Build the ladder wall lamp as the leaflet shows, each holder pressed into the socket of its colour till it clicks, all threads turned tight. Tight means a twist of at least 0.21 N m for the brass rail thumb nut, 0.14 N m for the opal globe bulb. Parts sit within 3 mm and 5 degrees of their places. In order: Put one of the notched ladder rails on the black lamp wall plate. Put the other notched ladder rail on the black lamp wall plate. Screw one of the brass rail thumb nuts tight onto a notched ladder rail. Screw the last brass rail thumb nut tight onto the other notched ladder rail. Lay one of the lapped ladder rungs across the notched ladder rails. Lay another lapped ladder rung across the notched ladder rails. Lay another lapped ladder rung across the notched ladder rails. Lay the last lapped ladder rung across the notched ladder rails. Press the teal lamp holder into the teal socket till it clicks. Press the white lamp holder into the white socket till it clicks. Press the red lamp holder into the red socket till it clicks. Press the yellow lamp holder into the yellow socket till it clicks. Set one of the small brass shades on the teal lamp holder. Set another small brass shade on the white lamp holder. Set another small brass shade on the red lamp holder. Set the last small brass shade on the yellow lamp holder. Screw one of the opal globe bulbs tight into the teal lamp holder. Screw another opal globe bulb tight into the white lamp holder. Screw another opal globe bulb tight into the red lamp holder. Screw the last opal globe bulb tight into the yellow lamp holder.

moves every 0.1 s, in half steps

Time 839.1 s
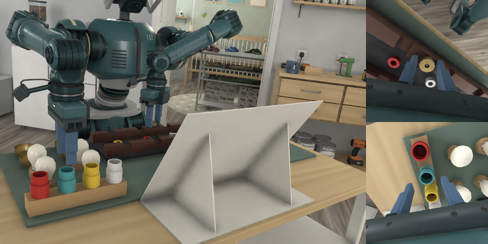C517 R446579420500600499443501582054e401519481 L484595535500600501543499590036e540504569

L500500500500434500500
hold
hold
L500500500500508500500
L500500500500548500500
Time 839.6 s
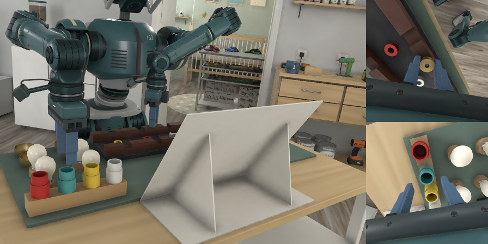C517 R446579420500600499443501582054e401520481 L484595536500600501517499598026e539503569

L500500500500590500500e510516500
L500500500500608500500
L500500500500612500500
L500500500500614500500
L500500500500614500500
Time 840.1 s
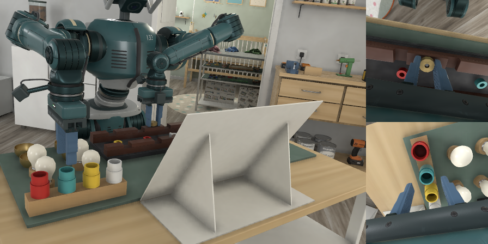C517 R446579420500600499443501582054e401520481 L484595536500600500590499543025e543508569

L500500500500612500500e508516499
L501500498500612500500
L501500498500612500500
L501500498500612500500
L500500500500612500500e504512501
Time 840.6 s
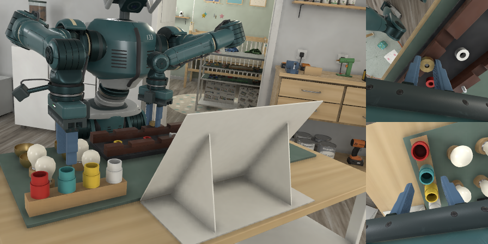C517 R446579420500600499443501582054e401519481 L484595536500600500582500442025e545513569

L500500500500614500500
L500500500500612500500
L500500500500612500500
L500500500500612500500e503508500
L500500500500612500500
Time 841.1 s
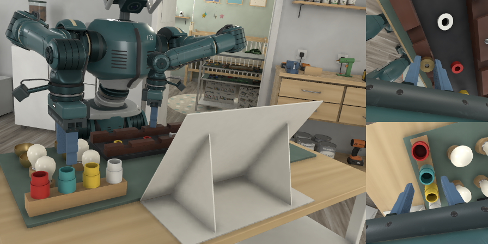C517 R446579420500600499443501582054e401520481 L484595536500600500490500401025e547517569

L500500500500614500500
L500500500500612500500
L500500500500612500500
L500500500500614500500e503508500
L500500500500612500500
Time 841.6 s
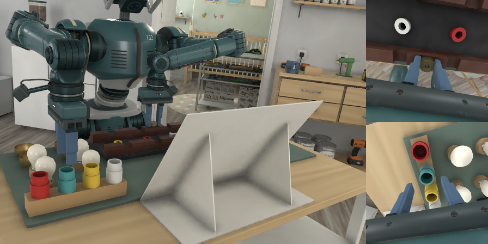C517 R446579420500600499443501582054e401520481 L484595536500600501408500460025e548521569

L500500500500614500500
L500500500500614500500
L500500500500612500500e500502500
L500500500500612500500
L500500500500606500500
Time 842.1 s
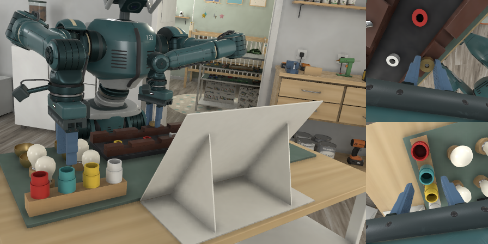C517 R445579420500600499443500582054e401520481 L483595536500600501420500560025e548523569

L500500500500568500500
hold
hold
L500500500500500500500
L500500500500500500511
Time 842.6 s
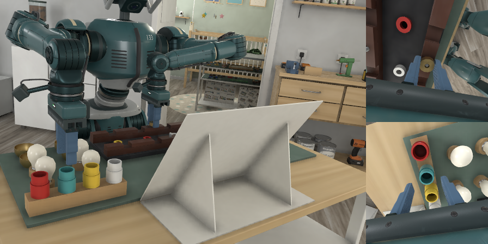C517 R446579420500600499443501582054e401520481 L483595536500600501442499581025e549524569

hold
hold
hold
L500500500500492500500
L500500500500452500500
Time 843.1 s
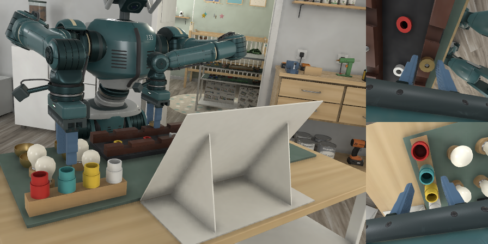C517 R446579420500600499443501582054e401520481 L483595536500600501440500580036e549524569

L500500500500410500500
L500500500500390500500e497488500
L500500500500388500500
L500500500500384500500
L500500500500384500500
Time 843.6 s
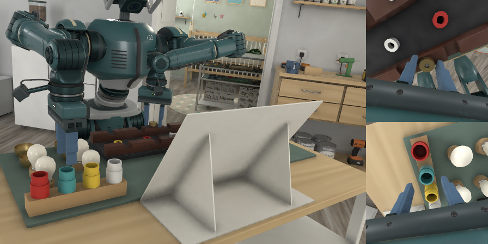C517 R446579420500600499443501582054e401520481 L484595535500600501400500496036e548522569

L500500500500386500500e497486500
L500500500500386500500
L500500500500386500500
L500500500500384500500
L500498500500388500500
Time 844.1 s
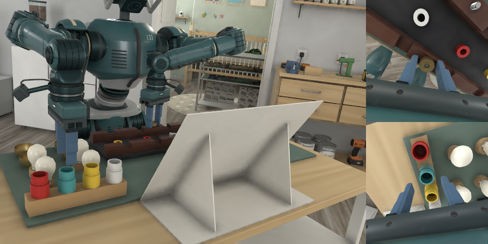C517 R446579420500600499443501582054e401520481 L484595535500600501456501410036e547519569

L500500500500386500500e494482501
L500500500500388500500
L500500500500386500500
L500500500500386500500
L500500500498384499500
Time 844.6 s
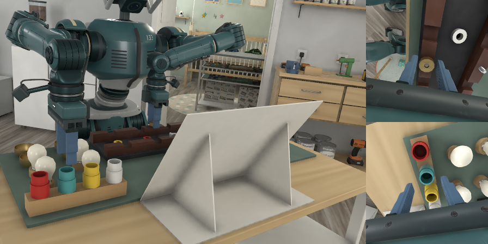C517 R446579420500600499443500582054e401520481 L484595535500600501558501419036e546515569

L500500500498388499500e493482500
L500500500500386500500
L500500500500386500500
L500500500500386500500e490478500
L500500500500388500500
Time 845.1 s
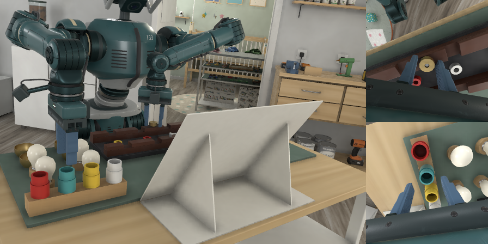C517 R446579420500600499443500582054e401519481 L484595535500600501599500511036e544510569

L500500500500394500479
L500500500500434500500
L500500500500476500500
L500500500500496500500
L500500500500508500500
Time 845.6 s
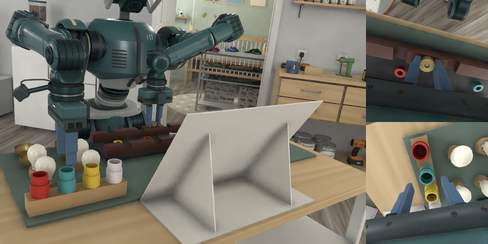C517 R446579420500600499443501582054e401519481 L484595536500600501581499559025e542508569

L500500500500548500500
L500500500500590500500
L500500500500610500500e507514500
L500500500500616500500
L500500500500616500500
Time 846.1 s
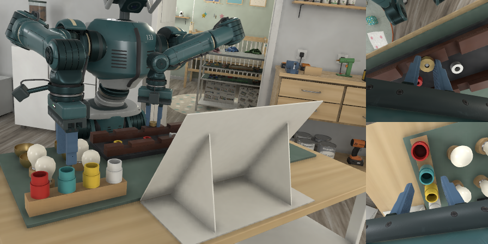C517 R445579420500600499443501582054e401520481 L484595535500600501599500485025e544511569

L500500500500614500500
L500500500500614500500
L500500500500612500500e504510501
L500500500500612500500
L500500500500614500500
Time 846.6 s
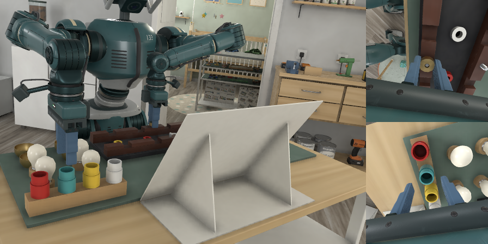C517 R445579420500600499443501582054e401520481 L483595536500600500535500406025e546516569

L500500500500614500500
L500500500500616500500e504510501
L501500498500614500500
L501500498500608500500
L501500498500584500500
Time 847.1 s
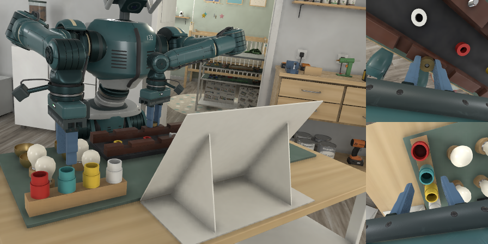C517 R446579420500600499443501582054e401520481 L483595536500600500435500424025e548520569

L501500498500554500500
L501500498500540500500
L501500498500538500500
L501500498500538500500
L501500498500538500500e500498500
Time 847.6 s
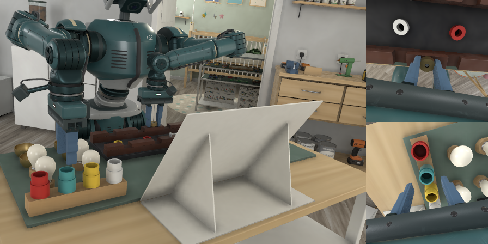C517 R446579420500600499443501582054e401520481 L483595536500600500409500458025e548521569

L501500498500538500500
L501500498500540500500
L501500498500540500500
L501500498500540500500
L500500500500540500500
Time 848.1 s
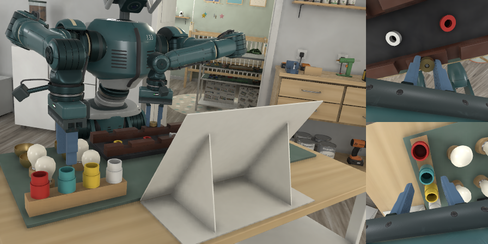C517 R446579420500600499443501582054e401520481 L484595535500600501400500491026e548522569

L500500500500538500500
L499500502500526500500
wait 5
L499500502
hold
hold
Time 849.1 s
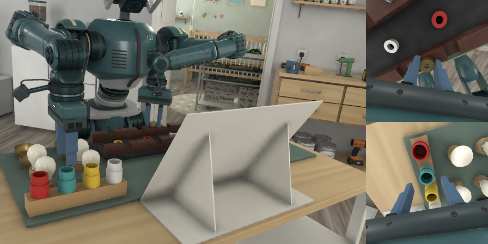C517 R446579420500600499443500582054e401520481 L483595535500600501400500509027e548522569

L499500502500518500500
L499500502500536500500
L499500502500542500500
L499500502500542500500e502498501
L498500499500542500500
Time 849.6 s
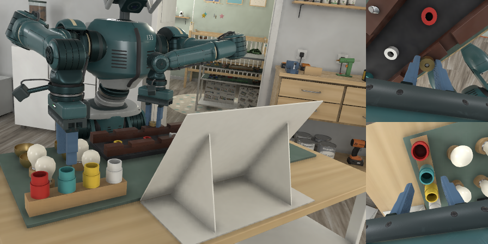C517 R446579420500600499443500582054e401520481 L484595536500600501407500536027e548523569

L498500499500540500500
L497500500500524500500
L497500500500508500500
hold
hold
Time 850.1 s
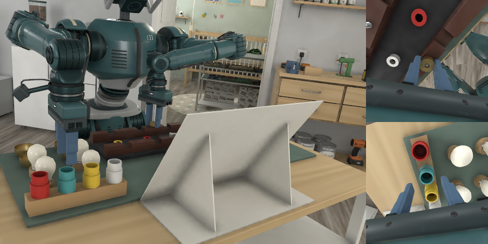C517 R446579420500600499443501582054e401520481 L484595536500600501415500553025e548523569

L497500500500516500500
L497500500500530500500
L497500500499536502500
L497500500502538501500
L497500500502538501500
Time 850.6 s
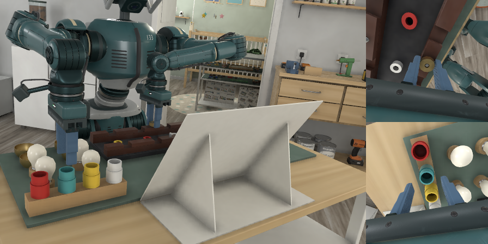C517 R446579420500600499443500582054e401520481 L484595536500600501432499573027e549524569

L497500500500536500500
L499500502500522500500
hold
hold
L499500502500502500510
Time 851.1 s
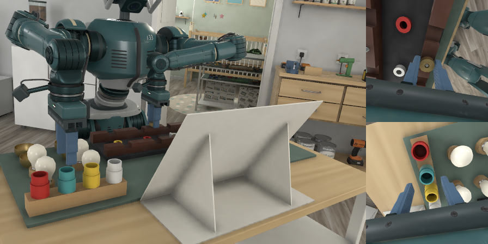C517 R446579420500600499443500582054e401520481 L484595536500600501442500581027e549524569

L499500502500502500509
hold
hold
L500500500500492500500
L500500500500456500500e497488500
